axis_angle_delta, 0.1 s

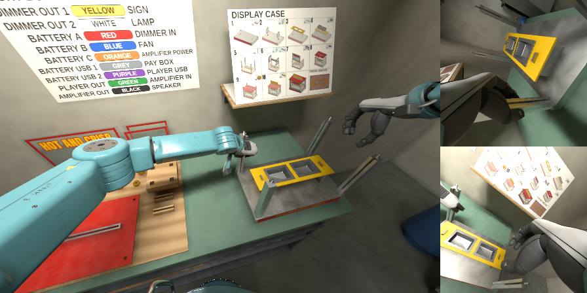R 439 -361 370, 0 0 -100, 100 0 0, 36, tips 15 21 124, 21 72 125, 4 72 126. L 559 -88 165, 49 14 -86, -24 97 2, 19, tips 15 -30 125, 21 -64 126, 4 -64 125. Base. Head 0 45. Camera 120 0 648, 71 0 -70, 0 -100 0

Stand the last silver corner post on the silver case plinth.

right position: 0.0 0.0 0.0; thumb: 0.0 0.0 0.0; index: 0.0 -0.1 0.0; middle: 0.0 0.0 0.0
left position: 0.0 0.0 -0.2; rotation: 0.76 -0.24 0.61 0.2; gripper: 0.6; thumb: 0.0 0.1 0.0; index: 0.0 -0.1 0.0; middle: 0.0 -0.1 0.0
base: 0.0 0.0 0.0
head: 0.1 0.0
